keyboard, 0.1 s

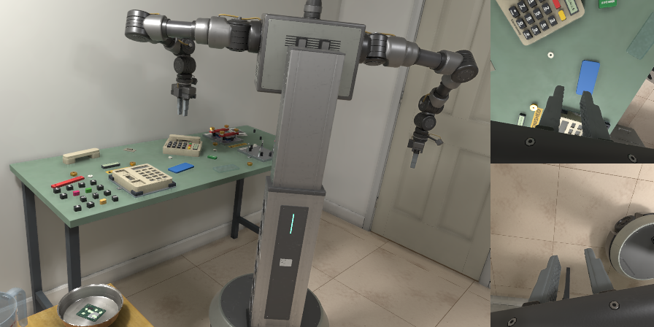R 852 592 1802, -1 100 0, -41 0 -91, 33. L -235 455 1797, 0 100 0, 78 0 -62, 23. Base. Camera 692, 4 35 94, 99 -10 0

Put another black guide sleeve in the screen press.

B 1 0 0.4
